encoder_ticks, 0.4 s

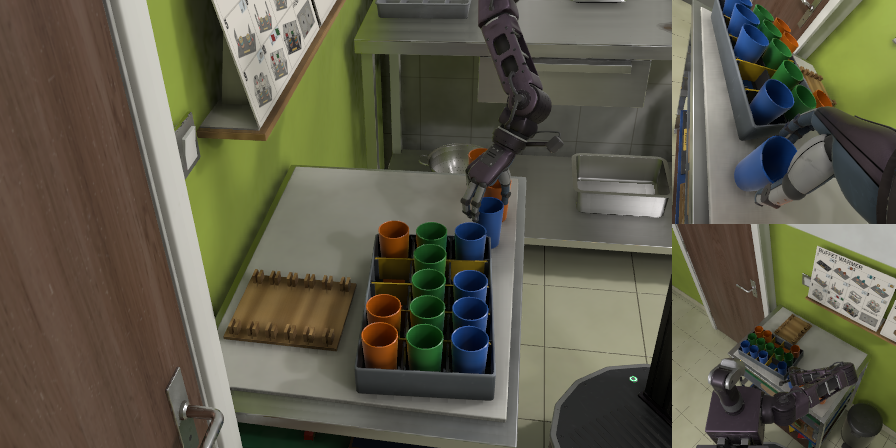R joints 73 57 -124 121 7 -53 99, 403 -186 95, 0 0 -100, 99 13 0, 65, tips 13 0 105, 20 78 105, 5 77 105, -8 34 56, -18 33 50. Torso joints 851. Base. Camera 1116 811 934, -31 -76 -58, -90 42 -7
2884,2696,632,3425,2122,1444,3169,65,13,0,105,20,78,105,5,77,105,-8,34,56,-18,33,50,851,0,0,2048

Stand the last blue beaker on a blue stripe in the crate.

2872,2692,634,3415,2112,1447,3175,53,13,5,105,20,69,105,5,69,105,-8,34,55,-18,33,50,851,0,0,2048
